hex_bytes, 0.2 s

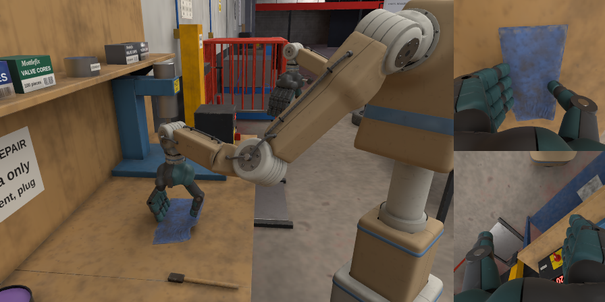R 299 368 1434, 0 100 0, -78 0 -63, 156, tips 0 -96 181, 43 93 184, 14 93 184, -14 93 184, -43 93 184. L -170 564 870, -2 100 1, 100 2 -9, 78, tips 0 54 181, 43 -50 183, 14 -50 183, -14 -50 183, -43 -50 183. Camera 596, 0 38 93, 100 1 0

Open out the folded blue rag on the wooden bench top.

8057FC7FE8008008000008008008008008008008008008008008008008008008007FF80A852800800800809800800800800800800800800800800800800800800800
